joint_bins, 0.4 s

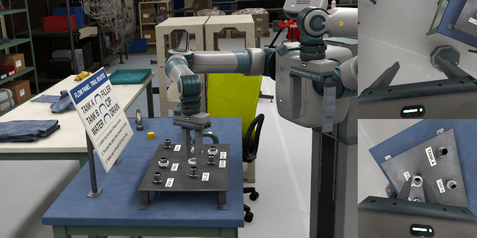R joints 97 2 -96 83 -82 86 50, 588 103 128, -1 0 -100, 50 -87 0, 36. L joints 2 117 12 106 120 -95 20, 422 531 350, 0 0 -100, 0 -100 0, 128. Torso joints 697. Base. Camera 1170 1548 725, -33 -90 -28, -93 36 -5

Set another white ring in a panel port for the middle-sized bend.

125 128 126 128 125 126 128 61 128 128 128 128 128 128 128 255 128 128 128 128
